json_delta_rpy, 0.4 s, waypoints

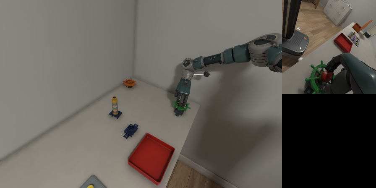R 241 -594 82, 0 0 -100, 28 96 0, 34, tips 15 23 124, 24 71 125, 6 72 125, -10 40 66, -21 39 59. Base. Camera 490 15 567, 1 -80 -60, -100 -6 7

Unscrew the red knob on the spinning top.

{"arm": {"position": {"x": -1.2, "y": 0.3, "z": -0.4}, "rotation": {"roll": -0.3, "pitch": -0.2, "yaw": -19.4}, "grip": 0.23, "thumb": {"thumb_x": -0.9, "thumb_y": 5.0, "thumb_z": 0.5}, "index": {"index_x": 0.0, "index_y": -8.0, "index_z": 0.6}, "middle": {"middle_x": 0.0, "middle_y": -6.7, "middle_z": 0.5}, "ring": {"ring_x": -0.1, "ring_y": 0.2, "ring_z": 0.7}, "little": {"little_x": 0.0, "little_y": 0.0, "little_z": 1.0}}, "base": {"forward": -0.1, "left": 0.1, "turn_left": 0.0}}
